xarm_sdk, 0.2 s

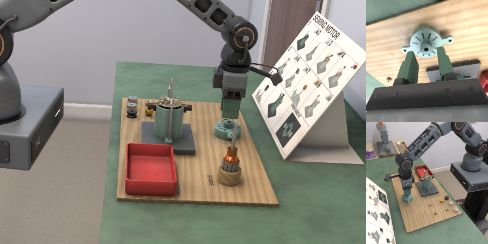R 589 163 877, 0 0 -100, 6 -100 0, 36. Base. Camera 505 -1205 1409, -2 92 -39, 99 5 8
arm.set_servo_cartesian([588.6, 163.4, 876.9, 179.9, 0.0, 3.4])
arm.set_gripper_position(327)
base.move(0.0, 0.0, 0.0)

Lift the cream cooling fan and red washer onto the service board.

arm.set_servo_cartesian([576.0, 157.6, 924.8, 179.9, 0.0, -5.6])
arm.set_gripper_position(562)
base.move(-0.1, 0.0, 0.0)
